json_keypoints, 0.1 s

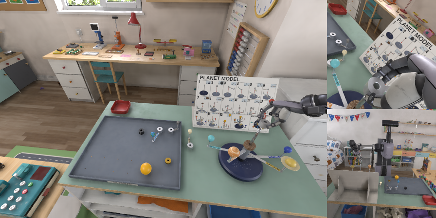R 436 -419 1069, -5 37 -93, 99 13 0, 22, tips 13 21 104, 20 55 105, 4 56 105, -9 36 47. Base. Head -8 41. Camera 134 -14 1439, 75 -10 -65, -14 -99 0
{"arm": {"points": [441.8, -463.4, 1180.4, 415.1, -421.9, 1069.0, 456.8, -416.3, 1069.0], "thumb": [12.6, 21.1, 104.1], "index": [19.9, 55.4, 105.4], "middle": [4.3, 56.2, 104.8], "ring": [-8.8, 36.3, 47.1]}, "base": [0.0, 0.0, 0.000], "head": [-0.139, 0.714]}

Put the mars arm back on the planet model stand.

{"arm": {"points": [441.9, -464.6, 1154.6, 422.7, -422.1, 1043.2, 449.6, -418.5, 1043.3], "thumb": [14.6, 42.8, 96.6], "index": [18.3, 45.1, 101.8], "middle": [4.4, 46.4, 100.6], "ring": [-8.7, 36.3, 47.0]}}
